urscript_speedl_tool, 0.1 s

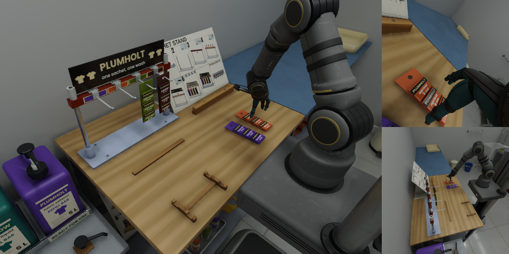R 307 568 822, 0 100 0, 71 0 70, 81, tips 13 -8 104, 18 86 105, 3 86 105. Base. Camera 628, 3 63 78, 100 -4 0

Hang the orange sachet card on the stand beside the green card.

speedl(in_tool([0.002, 0.000, 0.130, 0.00, 0.00, 0.00]), a=5)
rq_move(31)
set_thumb([0.000, 0.030, 0.000])
set_index([0.000, -0.025, 0.000])
set_middle([0.000, -0.026, 0.000])
set_base([0.000, 0.000, 0.00])
